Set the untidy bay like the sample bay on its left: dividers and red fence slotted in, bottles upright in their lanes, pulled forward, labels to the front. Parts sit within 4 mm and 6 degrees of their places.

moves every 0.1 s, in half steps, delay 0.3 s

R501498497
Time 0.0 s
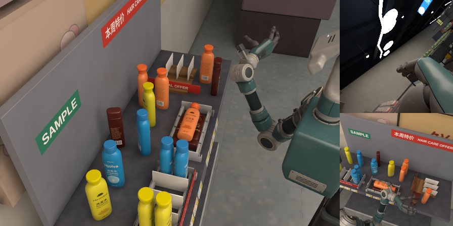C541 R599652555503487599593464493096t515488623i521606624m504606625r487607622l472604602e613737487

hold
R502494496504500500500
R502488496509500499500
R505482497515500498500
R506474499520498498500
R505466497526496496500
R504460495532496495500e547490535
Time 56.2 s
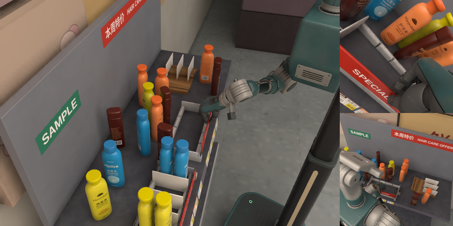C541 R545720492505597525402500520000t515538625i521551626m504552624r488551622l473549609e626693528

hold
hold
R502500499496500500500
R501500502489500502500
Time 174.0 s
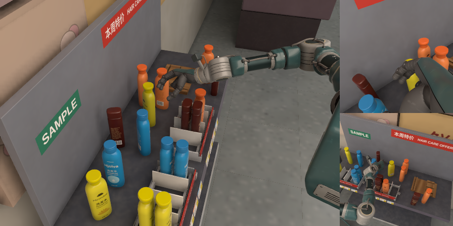C541 R498676480433565465455501589060t515509624i524584625m506585625r490540566l479539560e622636481

R468514475500496500500
R484506486500498500500
hold
hold
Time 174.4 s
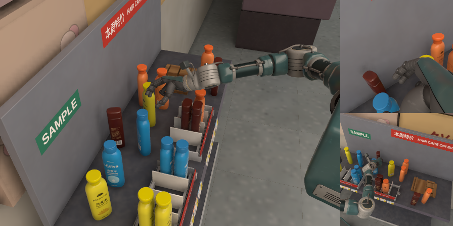C541 R488680474433564463452501588060t515509624i524584625m506585625r490540566l479539560e613641479

R500498496
R499500494t500503500i500497500m500497500
R493512493t500505500i500495500m500495500
R486526490t500501500i500499500m500499500
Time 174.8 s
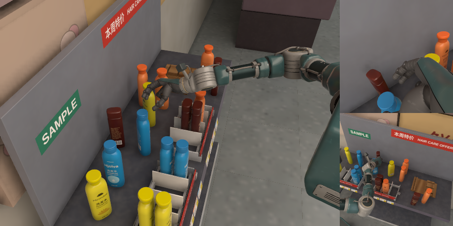C541 R487681474433564463452501588060t515509624i524584625m506585625r490540566l479539560e612641478

R479540485t501507500i500497500m500497500r500500499l500500499e474518488
R476544484t500501500r500501500
R480538487t500506500i500496500m500497500r500500499
R486526490t501513498i499492499m500493498r500500497l500500498
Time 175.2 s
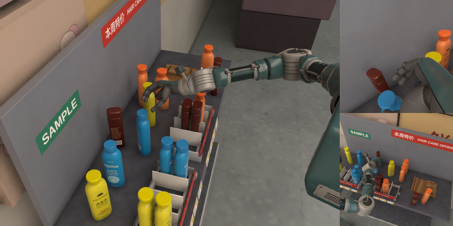C541 R484684473433564463452501588054t515512624i524581625m506582625r490540566l479539560e609644477

R493512493t500504500i500496500m500496500r500500501l500500501
R497508495t500499500i500500501m500499500r500500501l500500501
Rt500504499i500497500m500498500r500500501l500501500
R500500496t501516497i499491499m500493499r500500497l501500497
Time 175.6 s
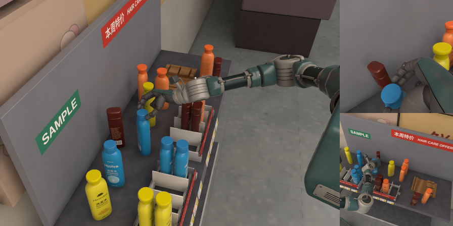C541 R480692471433564463452501588039t516522624i523575625m506576624r490540564l479539558e605647474

Rt502523495i499488498m500489498l501500497
Rt501518496i499490498m500492498r500500497l501501497
Rt501513497i499492498m500493498r500500497l501501497
Rt500508498i500494499m500495499
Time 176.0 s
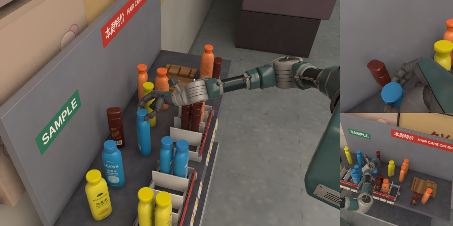C541 R480693470433564463452501588035t515523624i523574625m506574625r490540564l479539558e605648474

Rt501514497i499492498m500493498r500500497l500500498
Rt502520495i499489498m500491498r500501497l500500498
R502486496t502521495l500500498
R503464498t502521494i499488498m499490497r500501498l500501498
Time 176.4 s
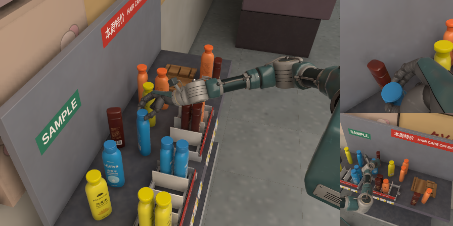C541 R480693471433564463452501588035t515523624i524573625m506573625r490540560l479540554e605648474

R511434503501506502500t502521494r500501498
R528412511501514502500e524466520
R545416526500520500500e537464522
R556436548500524500500t503521494r499501499l500501499e545468519
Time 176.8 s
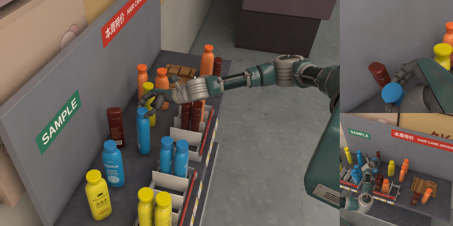C541 R481686471433564464453501588034t514524624i523573625m506573625r490541557l479541552e606646476

R560460566500526500500e551478513
R563474578500526500500e553482509
R566482582500526500500e552482507
R566484582501526502500e551482506
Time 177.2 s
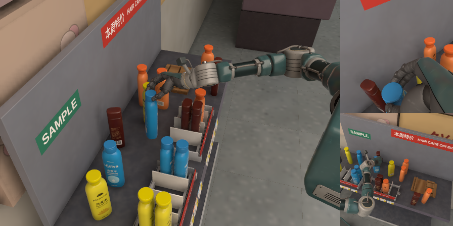C541 R491673481428565475468501595034t514524624i523573626m506573625r490542556l478542551e615639479

R566482582501526502500e547484503
R566482582500526500500e544480503
R566484582500526500500e539480502
R566482582500528500500e536480501
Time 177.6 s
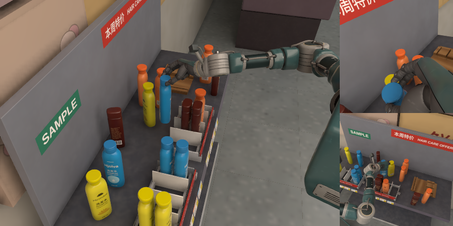C541 R504670499424564490487501599034t514524624i523573626m506573625r490542556l478542551e626636481

R570486574500526500500e538480500
R581486565500524500500
R592492541502518499500
R598498514503512501500t504521494r500501500
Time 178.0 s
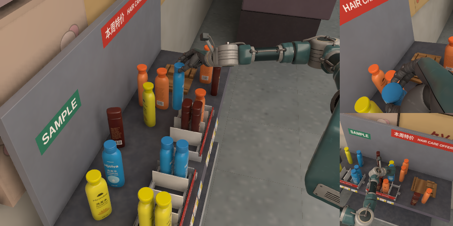C541 R518668517424565504506501600034t514524624i523573626m506573625r490542556l478542551e635631481

R588506494
R567506486500502500500
R539502487
R515500490
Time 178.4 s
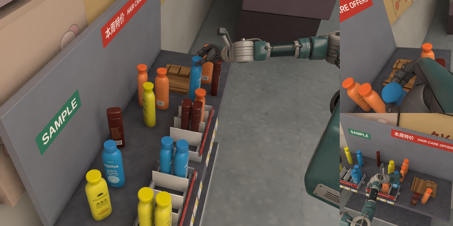C541 R537668523424564512515500599034t515524624i523573626m506573625r490543556l478542551e650625478

hold
hold
hold
hold
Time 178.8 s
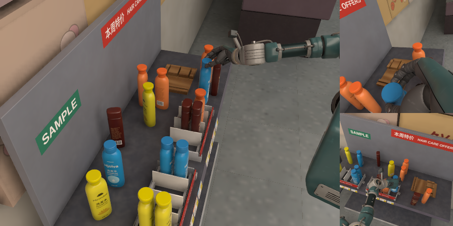C541 R542668522425565512516501599034t515524624i523573626m505573625r490543556l478542551e654623477

hold
R502494496
hold
hold
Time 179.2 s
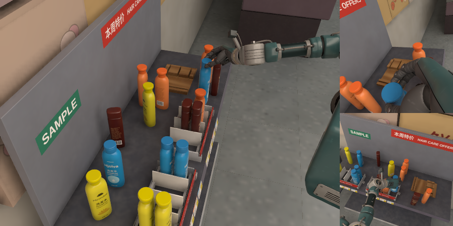C541 R542668521425565511516501599034t515524624i523573626m505573625r490543556l478542551e654623477

hold
R503510493
R502528492
R501556490
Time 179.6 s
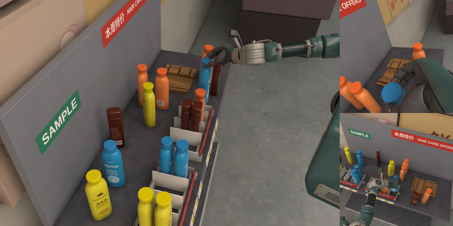C541 R542668522425565512516501599034t515524624i523573626m505573625r490543556l478542551e654623477

R500574488
R501584490
R501578494e484526501
R502556496
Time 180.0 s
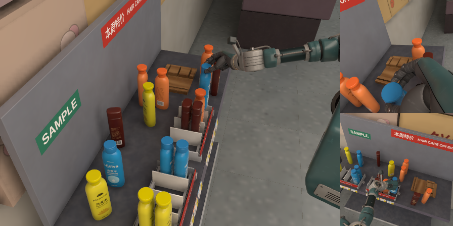C541 R542679520425565511516501599034t515524624i523573626m505573625r490543556l478542551e652627477

R502532496
R501516494
R501508497t503517496i499491498m500492498
Rt501506499i500497499m500497499
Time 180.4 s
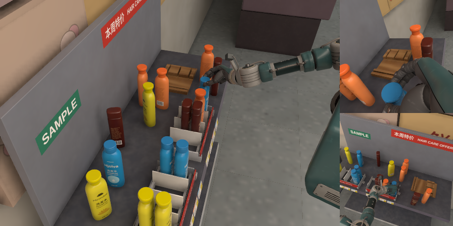C541 R542692520425565512516501599034t515524624i523573626m505573625r490543556l478542551e650631477

Rt499500500i500501500m500501500
Rt499499500i500501500m500502500
Rt499498500i500502500m500502500
Rt499498500i500502500m500503500
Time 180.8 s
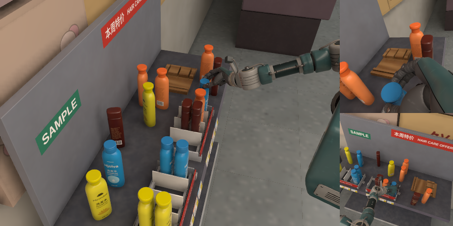C541 R542693520424564512516501599037t516522624i524574625m506574625r490543556l478542551e649632477

Rt499493500i500505500m500506500r500499501l500499501
Rt500492500r500498504
Rt500494500m500503501r500499503l501498505
Rt500498500r500499507l500499503
Rm501500500r500499505l501499506
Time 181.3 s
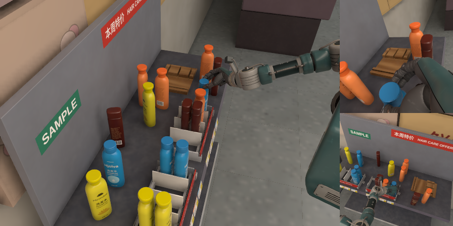C541 R543693520425565512516501599045t515518624i524578626m506578625r490542557l478541551e649632477

Rr500500504
Rr500500502l501499504
Rr500500502l500500502
hold
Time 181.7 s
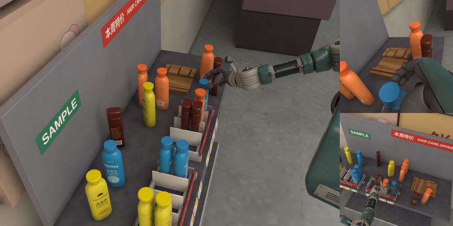C541 R543693520425565512516501599051t515514624i524580626m506580625r490540564l478540557e649632477

hold
hold
R500498496
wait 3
R511480495t500499500i500501500m500501500
R525458494t500497500i500503500m500503500
R529438494500496500500t500493500i500507500m500506500
